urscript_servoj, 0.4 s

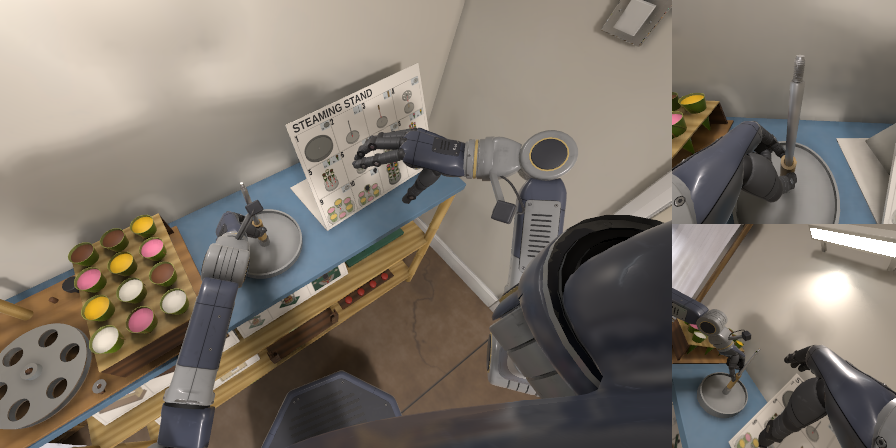R joints 84 23 -48 112 89 -90 -52, 410 -231 312, 35 45 -82, 50 65 57, 96, tips 15 -12 123, 21 106 124, 4 106 125, -13 107 122, -28 104 102. L joints -21 9 -5 87 -19 -48 78, 543 17 98, 33 -51 -79, -84 -54 0, 9, tips 15 -29 124, 16 -62 125, 7 -45 63, -10 -43 56, -22 -41 51. Torso joints 646. Base. Camera 99 -25 734, 51 -19 -84, -34 -94 0
servoj([1.4578, 0.4061, -0.8438, 1.9604, 1.5579, -1.5778, -0.9033]) # right
rq_move(0) # right
set_thumb([0.015, -0.012, 0.123]) # right
set_index([0.021, 0.106, 0.124]) # right
set_middle([0.004, 0.106, 0.125]) # right
set_ring([-0.013, 0.107, 0.122]) # right
set_little([-0.028, 0.104, 0.102]) # right
servoj([-0.3609, 0.1506, -0.0890, 1.5116, -0.3392, -0.8367, 1.3660]) # left
rq_move(231) # left
set_thumb([0.015, -0.029, 0.124]) # left
set_index([0.016, -0.062, 0.125]) # left
set_middle([0.007, -0.045, 0.063]) # left
set_ring([-0.010, -0.043, 0.056]) # left
set_little([-0.022, -0.041, 0.051]) # left
set_torso([0.646])
set_base([0.000, 0.000, 0.0000])

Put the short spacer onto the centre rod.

servoj([-0.3628, 0.1479, -0.0888, 1.4918, -0.3500, -0.8162, 1.3804]) # left
rq_move(255) # left
set_thumb([0.016, -0.043, 0.120]) # left
set_index([0.018, -0.047, 0.121]) # left
set_middle([0.007, -0.045, 0.062]) # left
set_ring([-0.011, -0.042, 0.056]) # left
set_little([-0.021, -0.041, 0.051]) # left
